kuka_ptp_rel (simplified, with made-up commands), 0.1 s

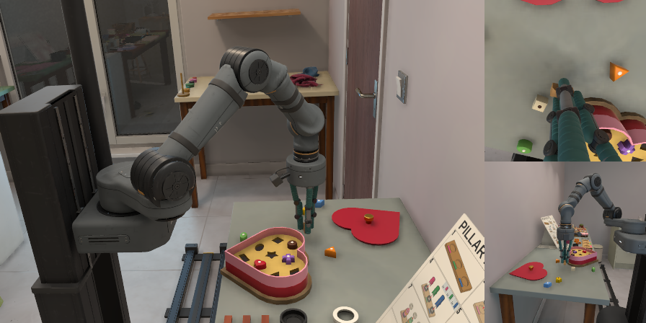R joints 43 -83 44 97 -12 46 -41, 480 149 50, 0 0 -100, 94 -35 0, 18. Torso joints 742. Base. Camera 404 -950 696, -7 92 -38, 100 5 -6

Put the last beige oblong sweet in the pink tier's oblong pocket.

PTP_REL {A1 1.58, A2 -1.59, A3 -3.67, A4 3.07, A5 -0.19, A6 0.57, A7 -2.14}
GRIP(14.1)
